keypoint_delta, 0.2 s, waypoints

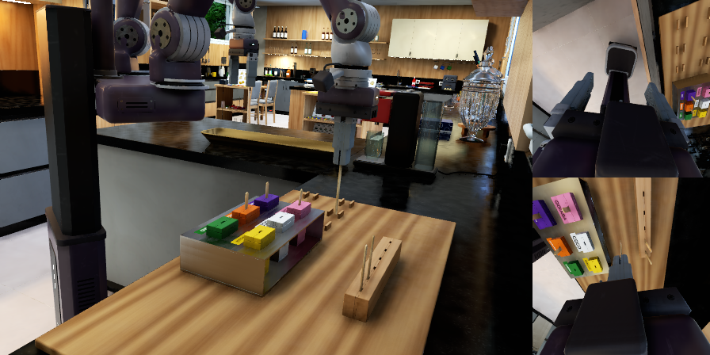R 143 158 732, 0 100 0, 88 0 -47, 1. L -70 67 1317, 0 100 0, 54 0 -84, 94. Base. Camera 404, 1 27 96, 100 -6 0

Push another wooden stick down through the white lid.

R456494524502500499494500503 L500500500500500500500500500 B500500500
